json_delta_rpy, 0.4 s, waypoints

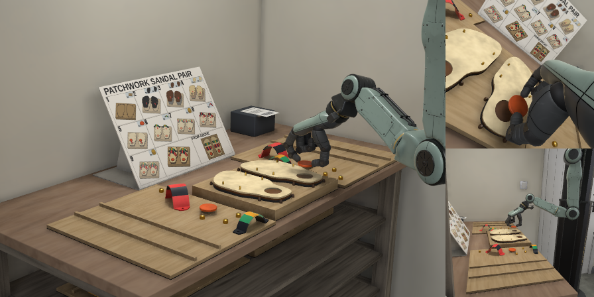R 322 -322 72, 3 -3 -100, 80 -60 4, 22, tips 22 28 129, 23 83 131, 8 54 76, -13 51 68. Base. Camera 491 1506 673, 3 -96 -29, -100 -3 1

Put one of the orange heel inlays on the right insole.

{"arm": {"position": {"x": 2.5, "y": 13.3, "z": -13.6}, "rotation": {"roll": 0.4, "pitch": -0.1, "yaw": 0.1}, "grip": 0.06, "thumb": {"thumb_x": 0.0, "thumb_y": 4.0, "thumb_z": -1.5}, "index": {"index_x": 1.0, "index_y": -5.0, "index_z": -2.5}, "middle": {"middle_x": 0.0, "middle_y": -0.4, "middle_z": 0.5}, "ring": {"ring_x": 0.0, "ring_y": 0.1, "ring_z": -1.1}}}
